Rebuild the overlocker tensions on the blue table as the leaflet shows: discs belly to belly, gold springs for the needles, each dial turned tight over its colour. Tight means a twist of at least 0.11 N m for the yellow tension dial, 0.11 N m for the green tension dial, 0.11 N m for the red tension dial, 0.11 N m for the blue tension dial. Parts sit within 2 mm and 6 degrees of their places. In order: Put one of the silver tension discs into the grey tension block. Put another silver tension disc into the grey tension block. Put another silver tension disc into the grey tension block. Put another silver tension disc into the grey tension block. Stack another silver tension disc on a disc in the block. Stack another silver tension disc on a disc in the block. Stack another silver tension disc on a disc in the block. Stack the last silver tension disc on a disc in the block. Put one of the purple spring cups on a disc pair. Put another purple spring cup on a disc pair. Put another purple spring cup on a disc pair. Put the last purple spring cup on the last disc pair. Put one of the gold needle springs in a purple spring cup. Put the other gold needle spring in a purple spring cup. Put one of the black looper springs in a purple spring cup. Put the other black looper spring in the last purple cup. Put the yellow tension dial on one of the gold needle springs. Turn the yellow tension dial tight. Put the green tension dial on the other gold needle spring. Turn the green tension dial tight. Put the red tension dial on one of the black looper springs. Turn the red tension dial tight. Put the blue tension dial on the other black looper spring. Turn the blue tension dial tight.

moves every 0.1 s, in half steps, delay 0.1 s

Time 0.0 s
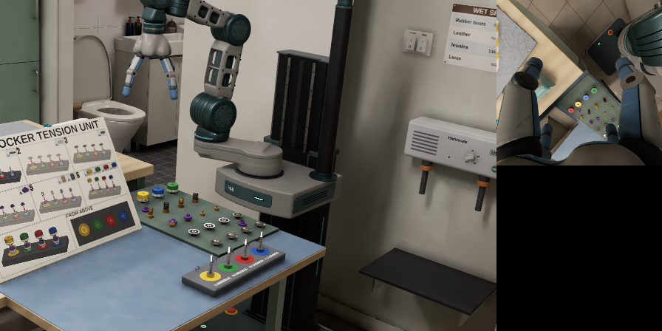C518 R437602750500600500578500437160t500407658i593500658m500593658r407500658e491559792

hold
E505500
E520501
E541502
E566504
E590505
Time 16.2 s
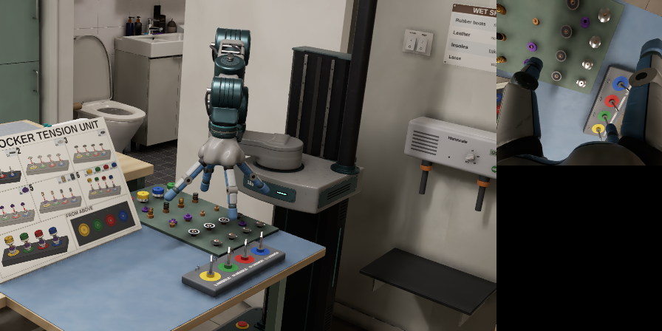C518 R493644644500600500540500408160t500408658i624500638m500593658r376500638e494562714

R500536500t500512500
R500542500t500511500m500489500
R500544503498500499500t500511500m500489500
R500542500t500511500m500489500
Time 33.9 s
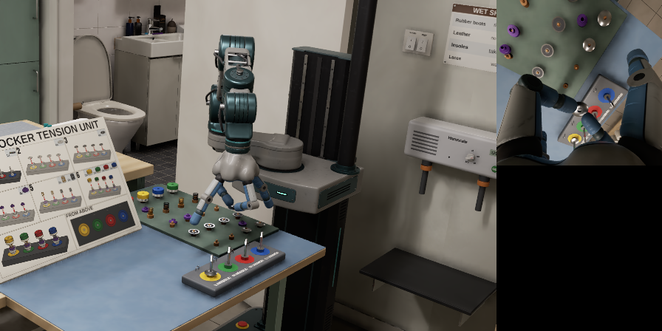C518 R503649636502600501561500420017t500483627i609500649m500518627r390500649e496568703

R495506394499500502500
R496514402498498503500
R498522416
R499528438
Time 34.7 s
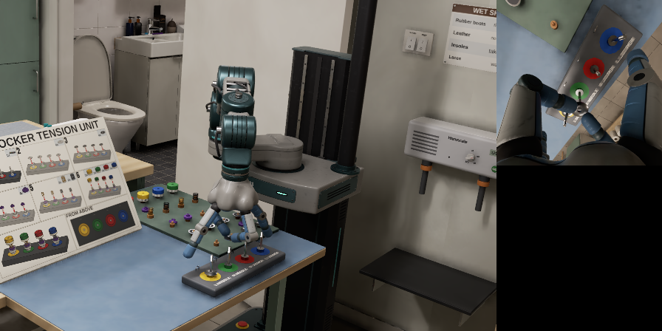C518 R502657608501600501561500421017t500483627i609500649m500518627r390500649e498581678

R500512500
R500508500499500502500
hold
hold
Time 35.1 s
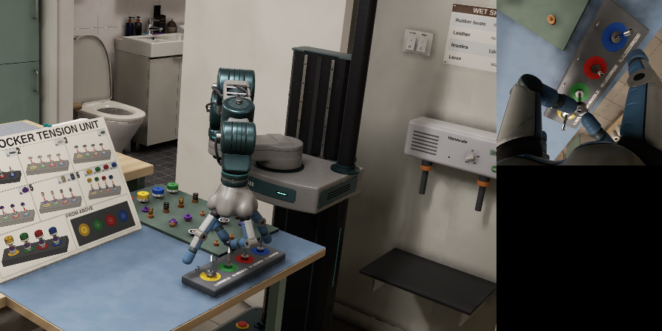C518 R502659607500600500562500421017t500483627i609500649m500518627r390500649e498582678

hold
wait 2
R500502500
R500504500
R500506500
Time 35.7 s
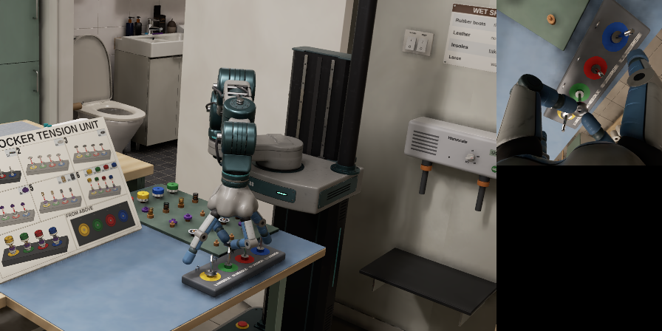C518 R502659607500600500561500421017t500483627i609500649m500518627r390500649e498582678

R500508500
R500510500
R500508500e499508504
R500504500e499508504
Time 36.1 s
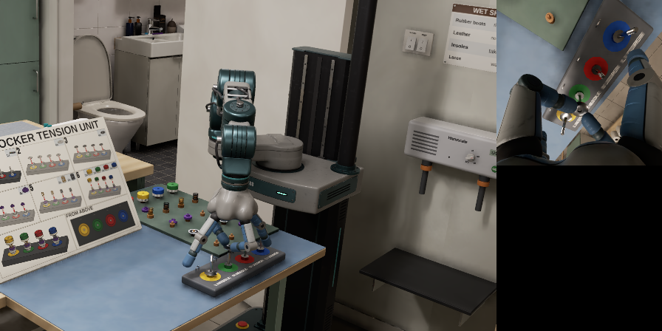C518 R502661607500600500561500421017t500483627i609500649m500518627r390500649e498583678

hold
hold
hold
R500510500i501500500m500498499
R500522500t500501499i503500499r498500499
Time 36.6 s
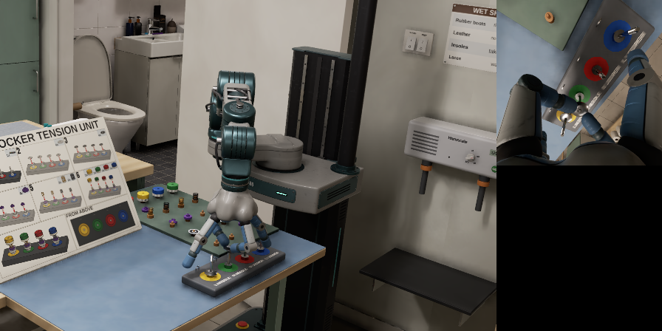C518 R502661607500600500561500421017t500483627i609500649m500518627r390500649e498584678

R500532500i504500498m500499499r496500497
R500534500t500501500i504500497r495500497
R500530500i504500497r495500496
R500522500i504500497r496500497
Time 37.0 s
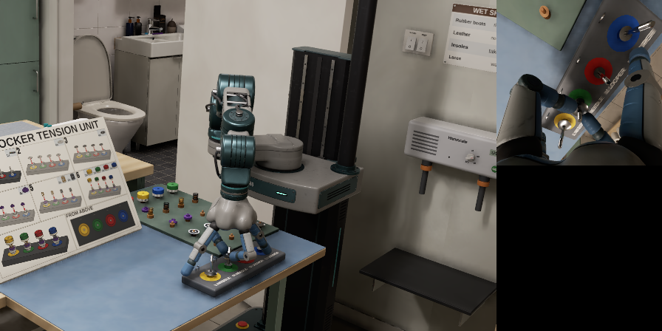C518 R502668607500600500561500421017t500483627i613500647m500518627r386500647e498586677

Ri504500497r496500497
R500506500r495500496
Ri501500499
hold
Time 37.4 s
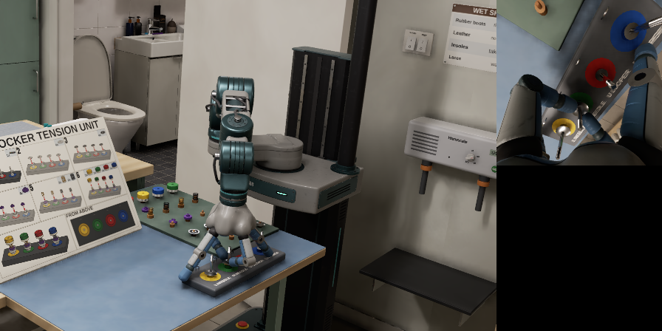C518 R502670607501600501561500421017t500483628i619500643m500518627r381500643e498587677

hold
Rt500499500i501500500m500500499r499500499
Rt500495500i502500498m500504500r498500498
Rt500490500i504500497m500509500r497500497
Rt500490500i502500498m500510501r497500497
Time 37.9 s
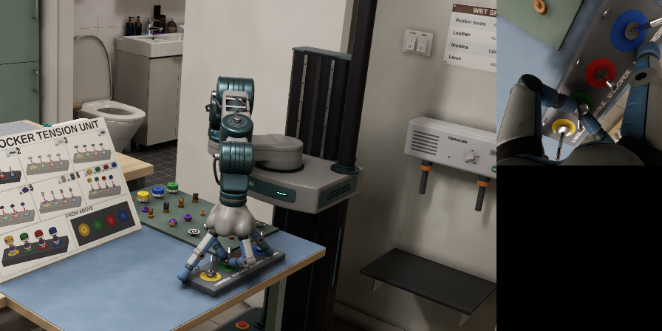C518 R501670607500600501561500421021t500480628i621500641m500520627r379500641e498587677

Ri502500498m500507500
hold
hold
hold
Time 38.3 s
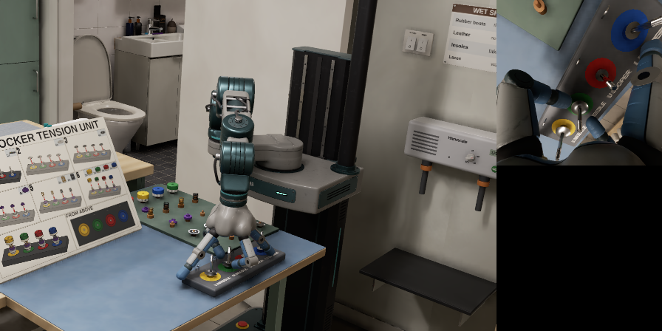C518 R502670607500600500561500421038t500472628i624500638m500528627r376500638e498587677

R500494500
R500484500
R500466500
R500448500
R502438504
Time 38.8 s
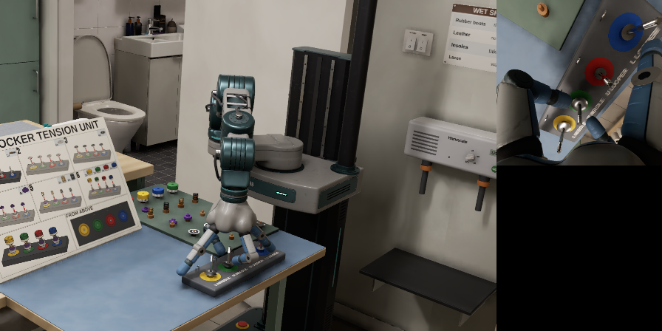C518 R502665607500600500561500421038t500472628i624500638m500528627r376500638e498584678

R501436508500496500500e499478517
R504442527500492500500
R509452553500486500500
R514466578500482500500
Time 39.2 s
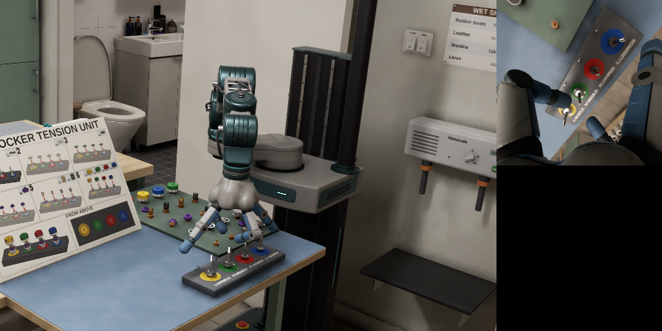C518 R502653611500600500564500424038t500472628i624500638m500528627r376500638e498577685

R519478595499478502500
R520490603499476502500
R520496606500476500500
R520500603500476500500
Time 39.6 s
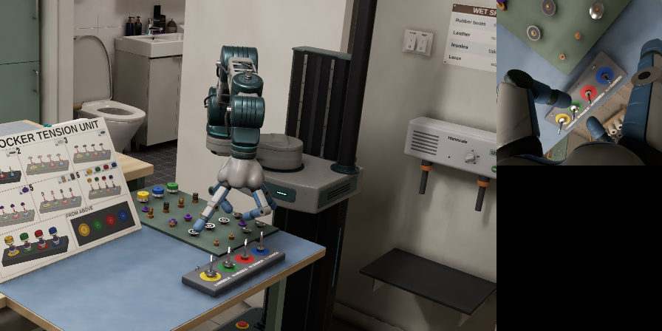C518 R506649631499600498576499435038t500472628i624500638m500528627r376500638e499567705

R520502603502476501500
R520508603502476501500e514468585
R518518599500478500500e512470578
R517532585500480500500e506468556
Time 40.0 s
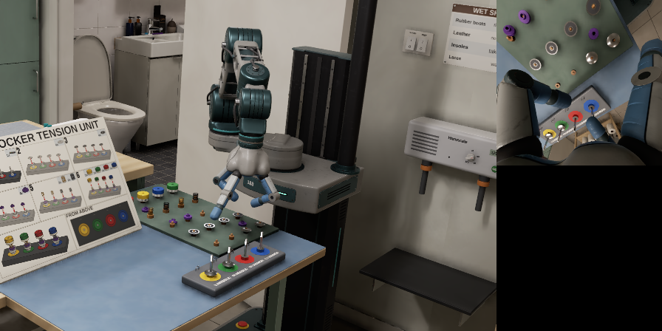C518 R510650652498600497586500449038t500472628i624500638m500528627r376500638e502559723

R513542564500482500500e502474530
R508546542503486500500
R504542524503490500500
R502534510500494500500
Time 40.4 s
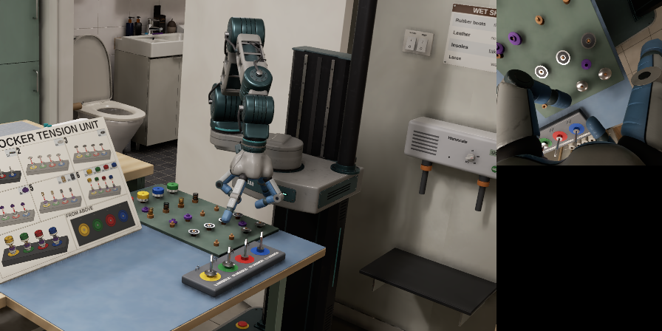C518 R512659665499600497591500459038t500472628i624500638m500528627r376500638e502556727

R502526501
R500518500
R500512500
R498506499
